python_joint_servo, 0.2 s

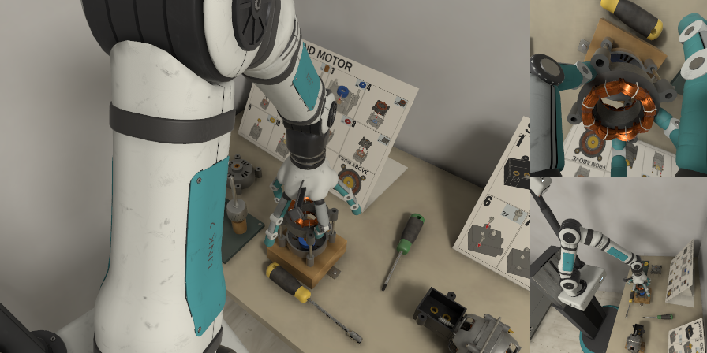R joints -31 20 123 0 37 -43, 431 221 142, 0 0 -100, 28 96 0, 79, tips 0 -47 146, 89 -29 145, 27 38 147, -28 39 146, -90 -29 145. Torso joints 688. Base. Camera 70 -178 817, 39 57 -73, 79 -61 -6
arm.servo_j([-0.535, 0.344, 2.152, -0.002, 0.647, -0.747])
arm.gripper.move(0.079)
arm.move_thumb(0.000, -0.047, 0.146)
arm.move_index(0.089, -0.029, 0.145)
arm.move_middle(0.027, 0.038, 0.147)
arm.move_ring(-0.028, 0.039, 0.146)
arm.move_little(-0.090, -0.029, 0.145)
torso.move(0.688)
base.move(0.000, 0.000, 0.000)

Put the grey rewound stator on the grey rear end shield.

arm.servo_j([-0.535, 0.339, 2.152, -0.003, 0.651, -0.746])
arm.gripper.move(0.064)
arm.move_thumb(0.000, -0.019, 0.136)
arm.move_middle(0.013, 0.018, 0.138)
arm.move_ring(-0.013, 0.018, 0.139)
